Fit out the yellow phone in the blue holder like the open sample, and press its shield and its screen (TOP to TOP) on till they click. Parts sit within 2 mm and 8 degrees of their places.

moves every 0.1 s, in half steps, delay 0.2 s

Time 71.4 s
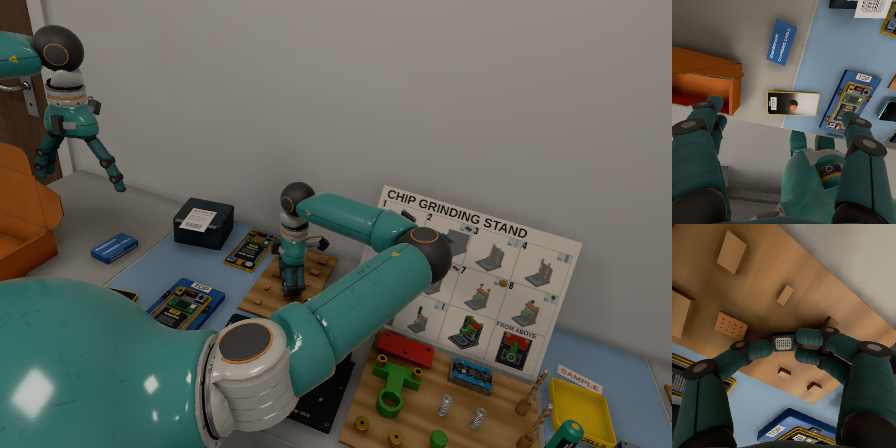C533 R499671440500600501535501406019t500482630i512518631m488517631e552601390 L394614434501600500599500486126t500575645i512426647m488426647e329572401

Rt500501498i500499499m500498498
Rt500503497i500498498m500496497
Rt500504497
Rt500505497i500497498m500495498
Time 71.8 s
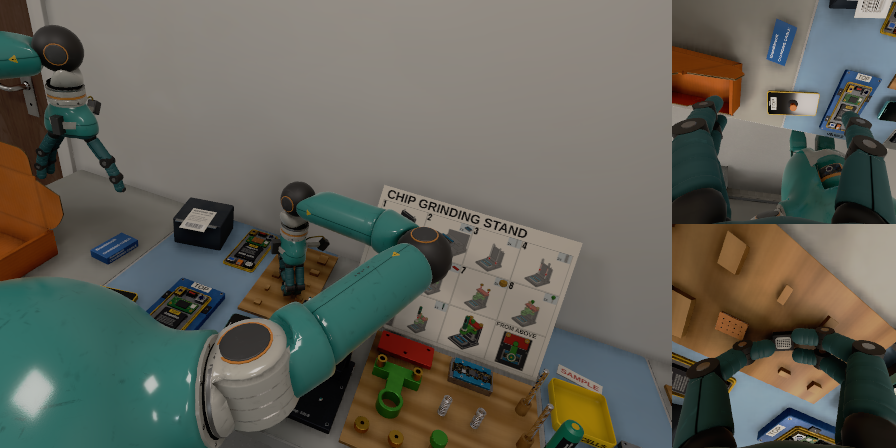C533 R499671440500600501535501406016t500482630i512516631m488516631e552601389 L394614434501600500599500486126t500575645i512426647m488426647e329572401

Rt500506497
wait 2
R500492500
R500482500
R497468499
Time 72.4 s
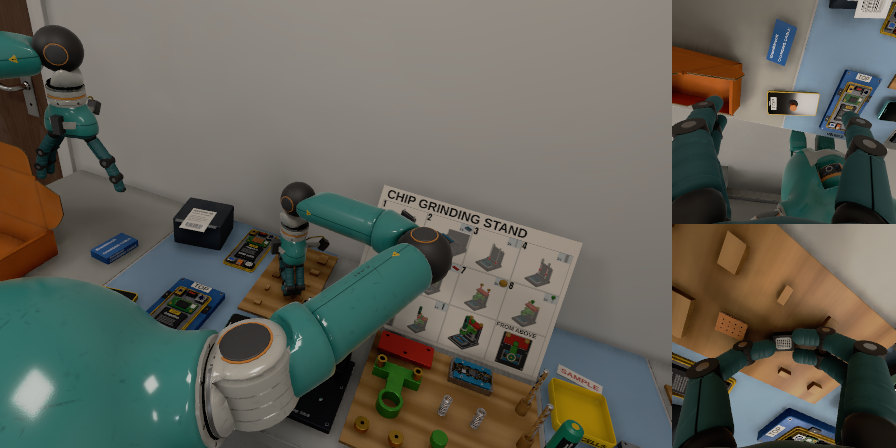C533 R499671440500600501535501406016t500483630i512516630m488516631e552601390 L394614434501600500599500486126t500575645i512426647m488426647e329572401

R492458493500496500500
R477458476500488500500
R458462459500480500500
R437470439500470500500
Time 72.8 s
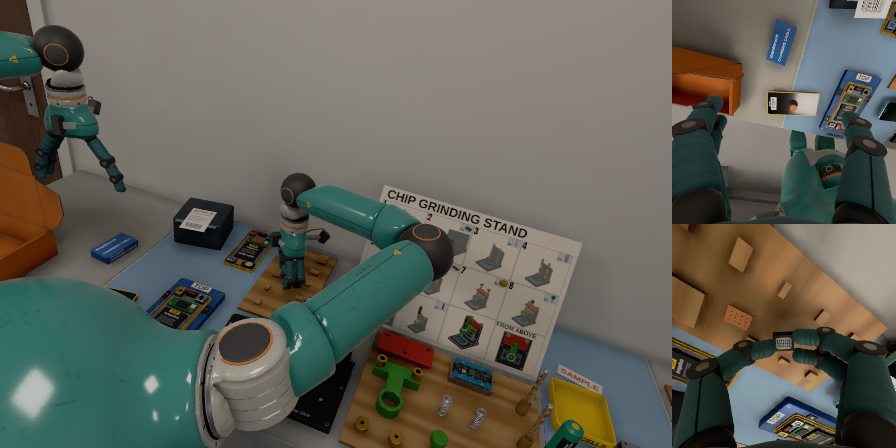C533 R498664440500600501536501407016t500483630i512516630m488516631e552599389 L394614434501600500599500486126t500575645i512426647m488426647e329572401

R421478426500462500500e480478514
R414486418500460500500
R413494416498458501500
R413500416498458501500
